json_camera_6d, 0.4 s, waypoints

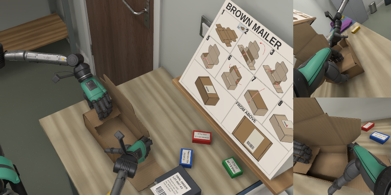R -77 175 1501, -49 -3 87, 84 -28 46, 96, tips 23 -34 110, 21 127 110, 4 127 111, -12 121 113, -28 117 92. L -191 61 1578, 16 80 58, -58 -40 71, 56, tips 15 -9 124, 21 -80 125, 4 -80 125, -12 -81 122, -28 -83 110. Base. Camera 2083, -1 -67 -74
{"right": {"position": [-0.077, 0.175, 1.501], "rotation": [-0.232, -0.959, -0.160, 0.842, -0.281, 0.460], "gripper": 0.096, "thumb": [0.023, -0.034, 0.110], "index": [0.021, 0.127, 0.110], "middle": [0.004, 0.127, 0.111], "ring": [-0.012, 0.121, 0.113], "little": [-0.028, 0.117, 0.092]}, "left": {"position": [-0.191, 0.061, 1.578], "rotation": [-0.797, 0.450, -0.404, -0.583, -0.397, 0.709], "gripper": 0.056, "thumb": [0.015, -0.009, 0.124], "index": [0.021, -0.080, 0.125], "middle": [0.004, -0.080, 0.125], "ring": [-0.012, -0.081, 0.122], "little": [-0.028, -0.083, 0.110]}, "base": [0.000, 0.000, 0.000]}

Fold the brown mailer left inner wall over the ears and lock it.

{"right": {"position": [-0.076, 0.180, 1.506], "rotation": [-0.241, -0.957, -0.161, 0.845, -0.289, 0.450], "gripper": 0.096, "thumb": [0.015, -0.032, 0.111], "index": [0.021, 0.124, 0.111], "middle": [0.004, 0.125, 0.112], "ring": [-0.012, 0.121, 0.113], "little": [-0.028, 0.117, 0.092]}, "left": {"position": [-0.187, 0.064, 1.579], "rotation": [-0.795, 0.455, -0.401, -0.587, -0.412, 0.697], "gripper": 0.053, "thumb": [0.014, -0.012, 0.124], "index": [0.021, -0.080, 0.125], "middle": [0.004, -0.080, 0.125], "ring": [-0.012, -0.081, 0.122], "little": [-0.028, -0.083, 0.110]}, "base": [0.000, 0.000, 0.000]}
